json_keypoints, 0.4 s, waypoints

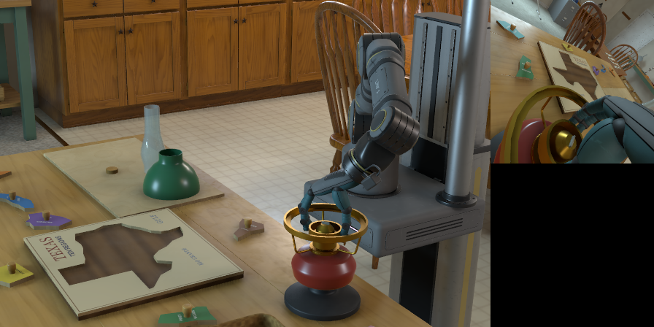R 410 327 146, 0 0 -100, 56 -83 0, 53, tips 12 6 104, 18 72 105, 3 71 106. Base. Camera 1151 1360 720, -46 -82 -34, -87 49 1
{"arm": {"points": [409.8, 326.4, 266.2, 389.8, 357.4, 146.2, 430.7, 296.4, 146.1], "thumb": [12.0, 5.7, 104.5], "index": [17.5, 72.0, 105.1], "middle": [2.6, 71.5, 105.7]}, "base": [0.0, 0.0, 0.000]}

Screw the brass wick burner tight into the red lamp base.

{"arm": {"points": [409.8, 327.9, 266.3, 369.6, 339.5, 146.4, 450.0, 317.0, 146.3], "thumb": [12.2, -0.1, 104.5], "index": [17.9, 78.2, 105.1], "middle": [2.6, 78.7, 105.6]}, "base": [0.0, 0.1, 0.000]}
